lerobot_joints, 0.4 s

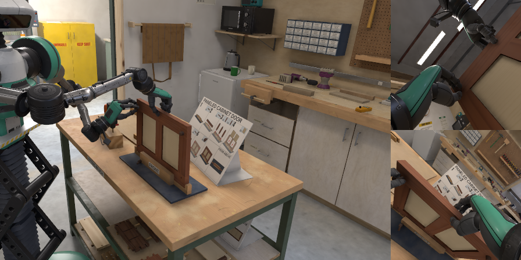R joints 82 3 -74 67 70 -56 7, 550 175 280, 8 10 -99, 56 82 12, 12, tips 21 43 120, 23 72 125, 3 68 123, -10 40 66, -21 39 60. L joints 9 49 -55 117 -91 -99 78, 412 287 259, 67 74 -1, -20 17 -96, 7, tips 15 -33 124, 24 -53 125, 6 -57 125, -11 -43 56, -22 -42 51. Torso joints 378. Base. Camera 829 -1026 700, -10 93 -37, 99 13 6
{"right_j1.pos": 81.6, "right_j2.pos": 3.1, "right_j3.pos": -74.5, "right_j4.pos": 66.8, "right_j5.pos": 69.8, "right_j6.pos": -55.9, "right_j7.pos": 6.6, "right_grip.pos": 13, "right_thumb_x.pos": 20.6, "right_thumb_y.pos": 42.8, "right_thumb_z.pos": 119.8, "right_index_x.pos": 22.6, "right_index_y.pos": 71.8, "right_index_z.pos": 124.7, "right_middle_x.pos": 2.7, "right_middle_y.pos": 68.3, "right_middle_z.pos": 123.5, "right_ring_x.pos": -10.0, "right_ring_y.pos": 40.3, "right_ring_z.pos": 66.3, "right_little_x.pos": -20.9, "right_little_y.pos": 39.1, "right_little_z.pos": 59.5, "left_j1.pos": 8.9, "left_j2.pos": 49.1, "left_j3.pos": -54.8, "left_j4.pos": 117.3, "left_j5.pos": -90.6, "left_j6.pos": -98.8, "left_j7.pos": 77.7, "left_grip.pos": 7, "left_thumb_x.pos": 14.8, "left_thumb_y.pos": -33.4, "left_thumb_z.pos": 123.9, "left_index_x.pos": 24.0, "left_index_y.pos": -53.3, "left_index_z.pos": 125.5, "left_middle_x.pos": 6.0, "left_middle_y.pos": -57.2, "left_middle_z.pos": 125.3, "left_ring_x.pos": -10.5, "left_ring_y.pos": -42.7, "left_ring_z.pos": 55.8, "left_little_x.pos": -22.0, "left_little_y.pos": -41.5, "left_little_z.pos": 51.0, "t1.pos": 378.5, "forward.pos": 0.0, "left.pos": 0.0, "turn_left.pos": 0.0}

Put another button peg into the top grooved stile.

{"right_j1.pos": 81.6, "right_j2.pos": 3.1, "right_j3.pos": -74.5, "right_j4.pos": 66.8, "right_j5.pos": 69.8, "right_j6.pos": -56.0, "right_j7.pos": 6.7, "right_grip.pos": 0, "right_thumb_x.pos": 22.0, "right_thumb_y.pos": 71.3, "right_thumb_z.pos": 101.7, "right_index_x.pos": 21.3, "right_index_y.pos": 50.5, "right_index_z.pos": 118.1, "right_middle_x.pos": 4.2, "right_middle_y.pos": 50.9, "right_middle_z.pos": 116.0, "right_ring_x.pos": -10.0, "right_ring_y.pos": 40.3, "right_ring_z.pos": 66.3, "right_little_x.pos": -21.4, "right_little_y.pos": 39.0, "right_little_z.pos": 58.9, "left_j1.pos": 9.1, "left_j2.pos": 49.1, "left_j3.pos": -54.6, "left_j4.pos": 117.0, "left_j5.pos": -90.3, "left_j6.pos": -98.5, "left_j7.pos": 77.9, "left_grip.pos": 0, "left_thumb_x.pos": 16.9, "left_thumb_y.pos": -43.2, "left_thumb_z.pos": 121.3, "left_index_x.pos": 22.5, "left_index_y.pos": -48.7, "left_index_z.pos": 124.1, "left_middle_x.pos": 5.9, "left_middle_y.pos": -52.4, "left_middle_z.pos": 123.4, "left_ring_x.pos": -10.8, "left_ring_y.pos": -42.6, "left_ring_z.pos": 55.6, "left_little_x.pos": -21.6, "left_little_y.pos": -41.5, "left_little_z.pos": 51.0, "t1.pos": 378.5, "forward.pos": -0.1, "left.pos": 0.1, "turn_left.pos": 0.0}
